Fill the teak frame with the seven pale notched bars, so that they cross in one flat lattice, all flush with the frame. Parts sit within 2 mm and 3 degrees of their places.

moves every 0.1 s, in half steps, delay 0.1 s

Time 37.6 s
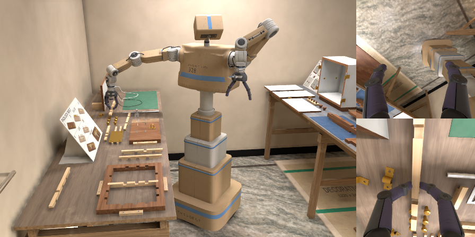C520 R371697844498600499600502509009t500487644i500513645e422604854 L591635707500600500418500557126t500575646i500426647e636540734

R562454443501504497500
R580462440
R589478434500502500500
R592490428500504500500t500527485i500458470
R592496426e498498486
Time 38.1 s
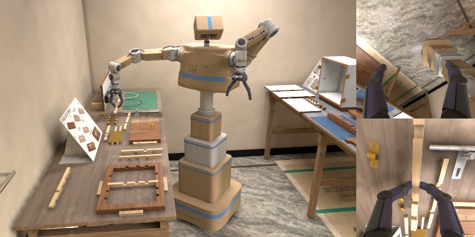C520 R388689827499600500600501506009t500488644i500513645e422598863 L592635708500600500418500557126t500575646i500426647e636540734

R591498428499504498500e496494471
R594498427499504498500e500500465
R593498429499504498500e498504452
R593498429499504498500
R584496433499504498500
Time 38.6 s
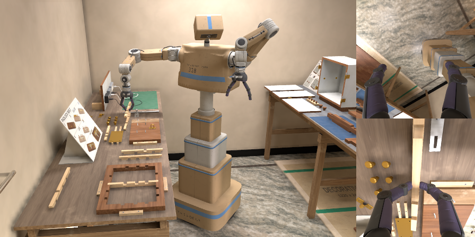C520 R412689808499600501600501503009t500487644i500513645e421598853 L592635707500600500418500557126t500575646i500426647e636540734

R576498439499504498500e504502437
R556498455e505494447
R537496475e504490465
R517496490e503494481
Re501500493
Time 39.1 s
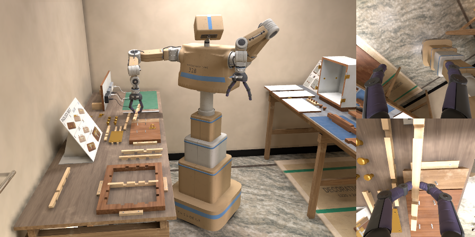C520 R427689795500600500600500501009t500487644i500513645e422597843 L592635707500600500418500557126t500575646i500426647e636540734

hold
hold
hold
hold
R502496504
R501498506
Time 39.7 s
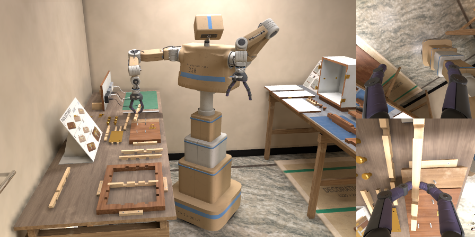C520 R427689795500600500600500501009t500487644i500513645e422597843 L592635707500600500418500557126t500575646i500426647e636540734

hold
hold
hold
B501500500
Ri500457469 B507504501
B517509502
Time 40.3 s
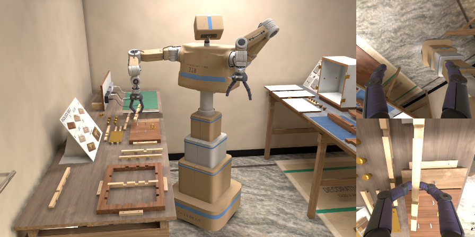C520 R427689795500600500600500501009t500487644i500513645e422597842 L592635707500600500418500557126t500575646i500426647e636540733

B526514503
B532518504
B535519505
B534518505
B530516504
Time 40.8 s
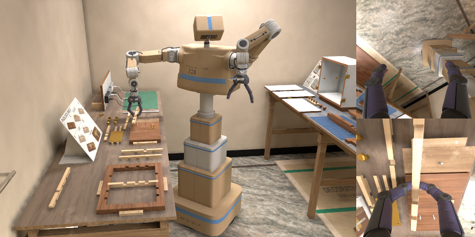C520 R425690776500600500600500502009t500487644i500513645e420597822 L591635690500600501417500556126t500575646i500426647e635540716

B522512503
R502496505 B511505501
B504502500
B504502500
B508503501
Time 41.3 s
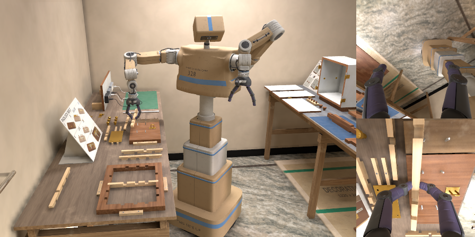C520 R425689767500600500600500503009t500487644i500513645e419597814 L591635682500600500417500555126t500575646i500426647e636540709

B512505501
B515507501
B518508501
B522509501
B525511501
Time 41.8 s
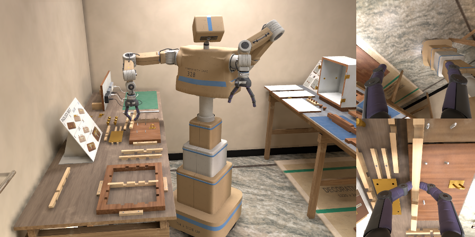C520 R423689758500600500600500503009t500487644i500513645e417597804 L590635673500600500416500555126t500575646i500426647e634540700

B529513501
B532514502
Rt500526486i500457468 B535515502
B537516502
B539517502
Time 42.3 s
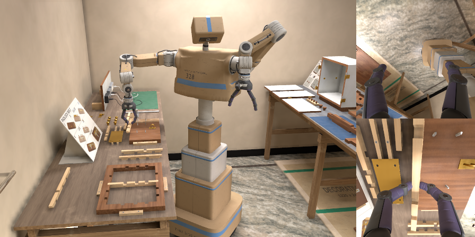C520 R420689739500600500600500504009t500487644i500513645e414597784 L588635656500600500416500554126t500575646i500426647e631540681

B541518502
B543518502
B545519502
B547521502
B548521502
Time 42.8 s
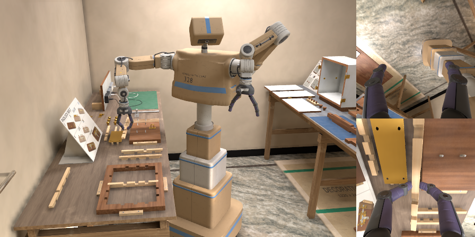C520 R416689714500600500600500504009t500487644i500513645e410597758 L584635632500600500416500554126t500575646i500426647e628540657

B548521503
B549521503
B548521502
B549521502
B548521503
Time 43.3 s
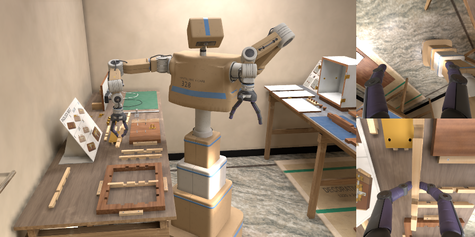C520 R412689685500600500600500505009t500487644i500513645e405597729 L581635604500600500415500553126t500575646i500426647e624540630

B547520503
B546520502
B545520502
B543519502
B543518502
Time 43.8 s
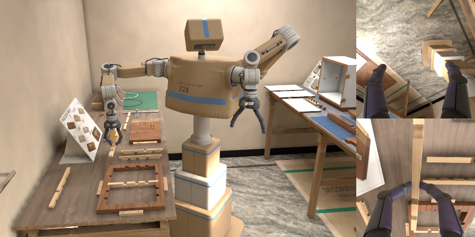C520 R409689657500600500600500506009t500487644i500513645e401597701 L578635578500600500415500552126t500575646i500426647e621540604

B540517502
B538517502
B535515502
B533514502
B530513501
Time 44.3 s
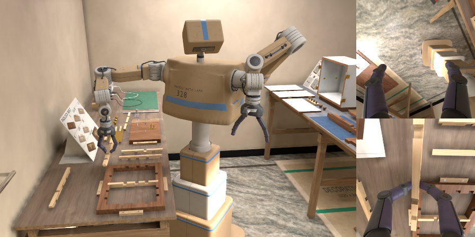C520 R406689633500600500600500507009t500487644i500513645e398597679 L576635556500600500414500552126t500575646i500426647e619540583

B526511501
B523510501
B520509501
B517507501
B514506501
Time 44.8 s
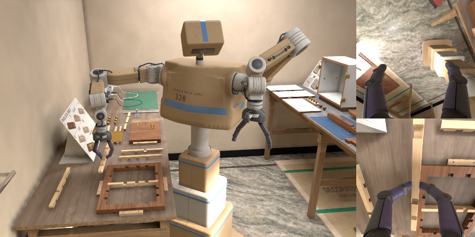C520 R404689619500600500600500507009t500487644i500513645e396597666 L575635542500600500414500551126t500575646i500426647e617540571

B509504501
B505502500
hold
hold
hold
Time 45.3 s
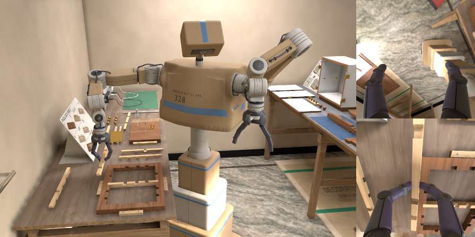C520 R404689615500600500600500507009t500487644i500513645e396597663 L574635538500600500414500551126t500575646i500426647e617540568

Rt500526486i500457467
hold
hold
hold
R508496494
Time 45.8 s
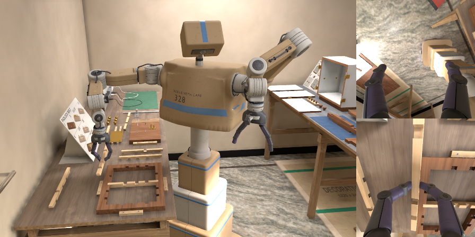C520 R404689615500600500600500507009t500487644i500513645e396597663 L574635538500600500414500551126t500575646i500426647e617540568

R519496483
R535496466
R549496449
R562496437499498507500e532488415
R569496429499498512500e544486403
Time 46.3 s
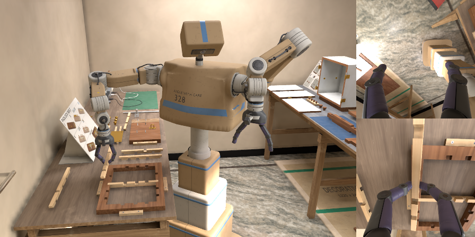C520 R413689605498600500600502508009t500487645i500513645e400597650 L574635538500600500414500551126t500575646i500426647e617540568

R574496425498500514500e557490398
R573500428498500514500e568492397
R571504428498500514500e577500404
R566514433498500514500e584510414
R556532444498498514500e581526431
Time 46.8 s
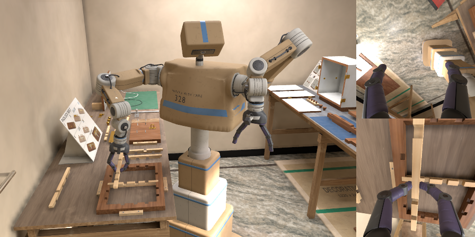C520 R432691585485599499599515508009t500487645i500513645e418596624 L574635538500600500414500551126t500575646i500426647e617540568

R540546462498498514500
R519542483497500508500
R504530498497500503500
R498514505
hold
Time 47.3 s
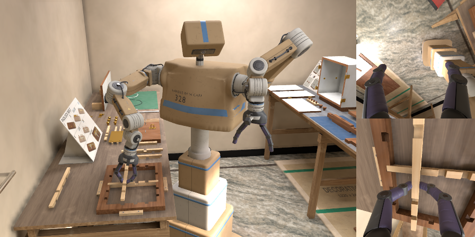C520 R437700579479598498597522508009t500487645i500513645e428603618 L574635538500600500414500551126t500575646i500426647e617540568

hold
hold
R496502502500500496500
R496506502501500493500
R497510503502500495500
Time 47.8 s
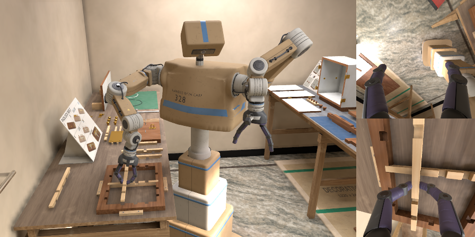C520 R437702579481598499598519509009t500487645i500513645e427603618 L574635538500600500414500551126t500575646i500426647e617540568

R499510503
R499508503
R498508501
R496506502t500525487i500457466
R497504503
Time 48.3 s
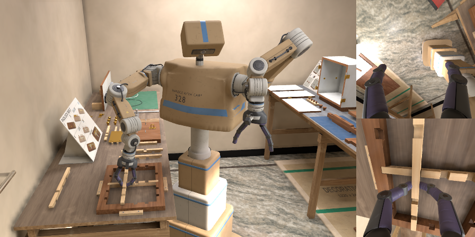C520 R436705579482598499598518509009t500487645i500513645e428605618 L574635538500600500414500551126t500575646i500426647e617540568

R498502505
R499500507
R501500506
R502500505
R503500503
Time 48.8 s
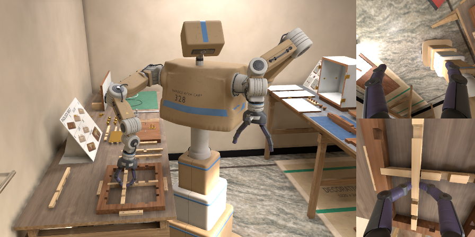C520 R436705579482598499598518509009t500487645i500512644e428606618 L574635538500600500414500551126t500575646i500426647e617540568

R503500501
R500500500501500497500
R497502499500500496500
R496502500500500496500
R496500502500500496500
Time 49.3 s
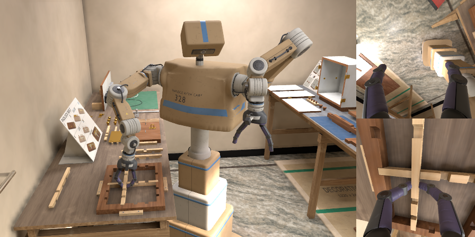C520 R436706579484599500598516509009t500486645i500512644e428607618 L574635538500600500414500551126t500575646i500426647e617540568

R497500503498500496500
R498502505498500496500
R500502504
R499502503
hold
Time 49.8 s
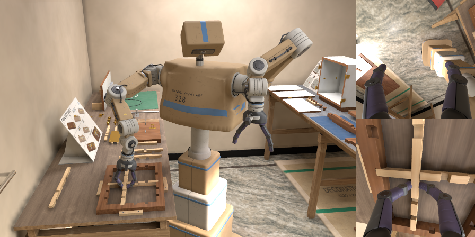C520 R436707579487599500599513509009t500486645i500512644e427607619 L574635538500600500414500551126t500575646i500426647e617540568

hold
Rt500520490i500465477
Rt500507497i500487494
Rt500499500i500501500
Rt500498500i500502500
hold
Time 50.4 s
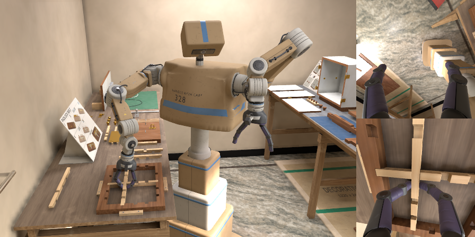C520 R436707579486599500599514509014t500484645i500515645e427607619 L574635538500600500414500551126t500575646i500426647e617540568

hold
R502484504t500494500i500505500
R500466504500502500500t500493500i500508501
R493444514500508500500t500493501
R482428528500516500500
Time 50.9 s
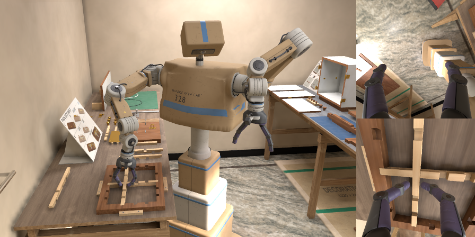C520 R436701580486599500599514506027t500477645i500521645e424603620 L574635538500600500414500551126t500575646i500426647e617540568

R463436554501534497500i500502501e448456536
R448452579500550496500e435456556
R440474591499558494500i500501501e430474569
R438488596499560492500e430490582
R437496599499562492500
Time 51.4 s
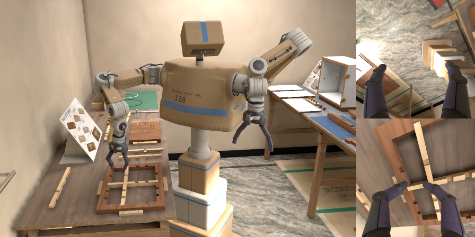C520 R423691599491600503593510464031t500476646i500524647e407595637 L574635538500600500414500551126t500575646i500426647e617541568

R436496597499562494500
R436500597498562495500
R436498597498562495500
R438498596496562495500
R438498596497562497500
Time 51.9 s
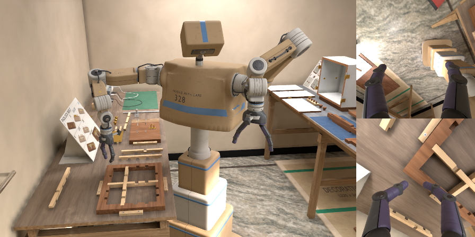C520 R406691624498600503558503419031t500476646i500524647e395596667 L574635538500600500414500551126t500575646i500426647e617540568

R444498589497556497500
R450498580495550498500
R463498559497538499500
R479496536500522500500
R492496517501510502500
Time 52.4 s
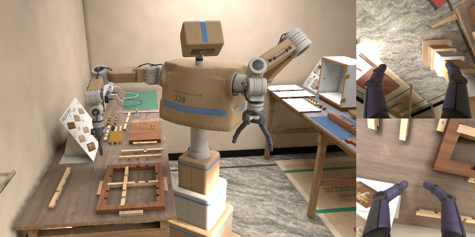C520 R395691642501600500522500403031t500476646i500524647e395597689 L574635539500600500414500551126t500575646i500426647e617540568

hold
hold
hold
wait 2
R500498500
R502498499
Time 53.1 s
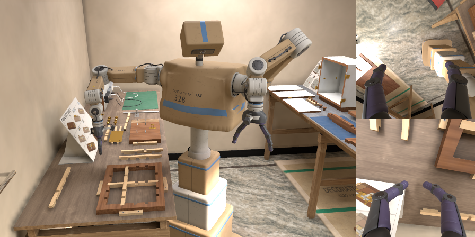C520 R394691642500600500521500402031t500476646i500524647e395597690 L574635539500600500414500551126t500575646i500426647e617540568

R502496499
hold
hold
hold
B498500495
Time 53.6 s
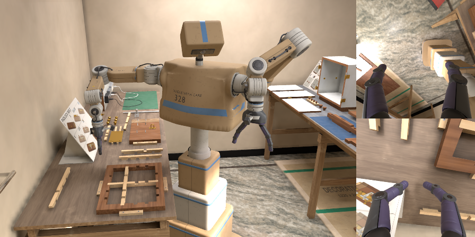C520 R394691642500600500521500402031t500476646i500524647e395597689 L574635539500600500414500551126t500575646i500426647e617540568

B492499482
B484497465
B477496450
B474496441
B474496441
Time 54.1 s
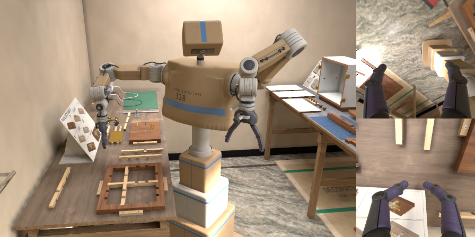C520 R399691670500600500508500400031t500476646i500524647e405597716 L562635542500600500422500563126t500575646i500426647e609540565

B477496449
B484497463
B492499482
hold
hold
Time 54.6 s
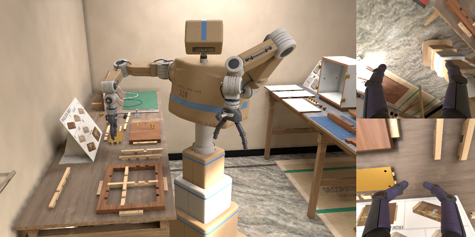C520 R404691690500600500497500400031t500476646i500524647e416597736 L553635545500600500429500571126t500575646i500426647e601540563

hold
hold
R499496513500506500500
R494498525500514500500
R486498546500526500500
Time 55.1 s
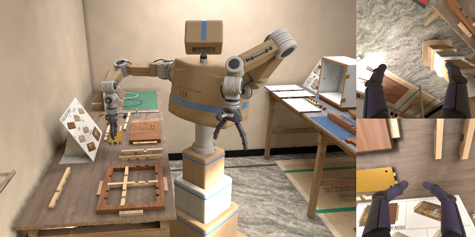C520 R404691693500600500492500400031t500476646i500524647e417597738 L553635546500600500429500571126t500575646i500426647e602540563

R478498567500540500500
R472498585500548500500
R468498595500554500500
R467498598501556502500
R468498600501558502500
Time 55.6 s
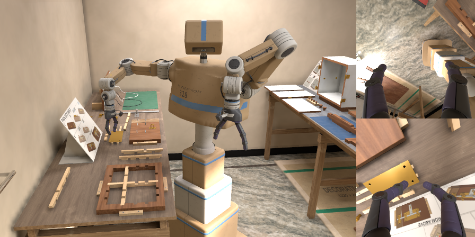C520 R396691715500600500450500413031t500476646i500524647e425597752 L553635546500600500429500571126t500575646i500426647e602540563

R467496598501556502500
R467496598500558500500
R467496598500558500500
R467498598501556502500
R467498598503556501500
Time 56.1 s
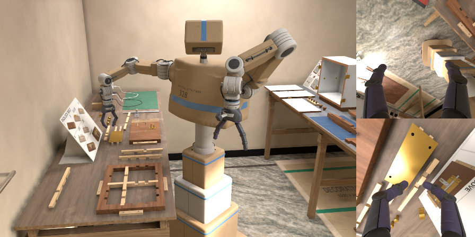C520 R387691741500600499413500450031t500476646i500524647e431597758 L553635546500600500429500571126t500575646i500426647e601540563

R469498597503556501500
R471500587503550501500
R475504575501544502500
R486510546501528502500
R495514518
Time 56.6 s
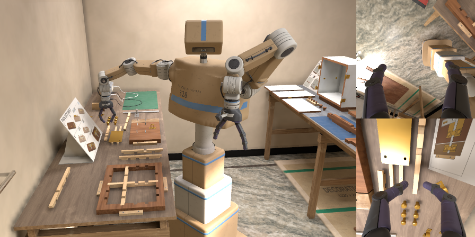C520 R380693761500600499400500490031t500476646i500524647e428598754 L553635546500600500429500571126t500575646i500426647e602540563

R501510502503502501500
R503502501
hold
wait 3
R504496500
hold
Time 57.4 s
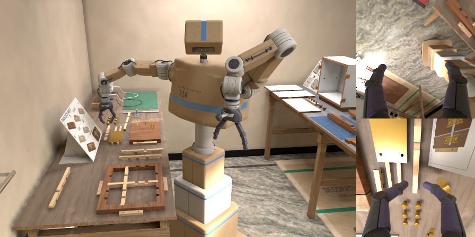C520 R379694762500600500400500491031t500476646i500524647e427599754 L553635546500600500429500571126t500575646i500426647e601540563

hold
hold
R504504500
R504514498
R501528497
R499538498
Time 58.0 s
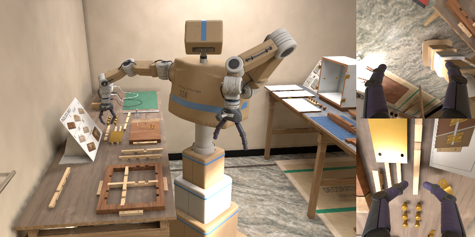C520 R380698762500600500400500491031t500476646i500524647e426600753 L553635546500600500429500571126t500575646i500426647e601540563

R502540499
R504536498
R504528498
R502518499
R504508498
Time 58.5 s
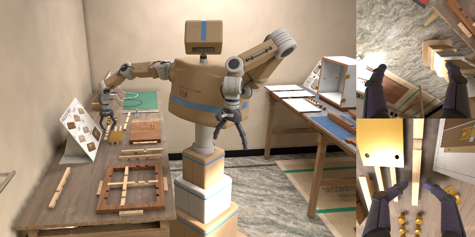C520 R379708761501600500400501491031t500476646i500524647e424604749 L553635546500600500429500571126t500575646i500426647e602540563

R503500501
hold
hold
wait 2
Rt500505500i500495500
hold
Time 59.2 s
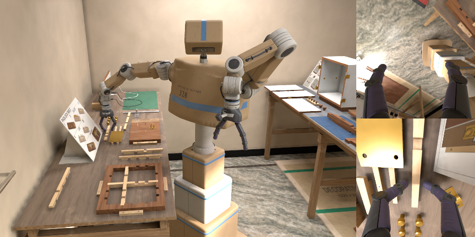C520 R379708762500600500400500491030t500477646i500523647e424604749 L553635546500600500429500571126t500575646i500426647e601540563

Rt500505500i500494500
Rt500505500i500494500
Rt500505500i500494500
Rt500505500i500494500
Rt500505500i500494500
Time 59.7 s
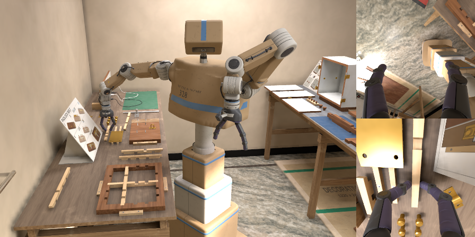C520 R379708762500600500400500491013t500485646i500515647e424604749 L553635546500600500429500571126t500575646i500426647e601540563

Rt500506498i500491497
Rt500518491i500473486
Rt500529483i500459472
Rt500531480i500456467
Rt500531481i500455467
hold
